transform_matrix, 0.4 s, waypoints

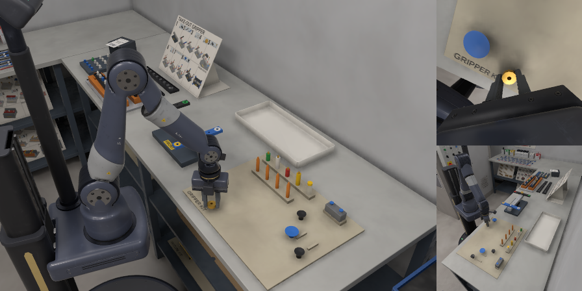R 389 -25 30, 0 0 -100, 90 -43 0, 29. Camera 144 -961 972, 23 77 -59, 95 -30 -3
matrix: 0.428 0.904 0.003 0.389 0.904 -0.428 0.004 -0.025 0.004 0.001 -1.000 0.030; gripper: 0.029

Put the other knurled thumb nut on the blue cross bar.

matrix: 0.021 1.000 0.004 0.403 1.000 -0.021 0.008 0.100 0.008 0.003 -1.000 0.117; gripper: 0.000
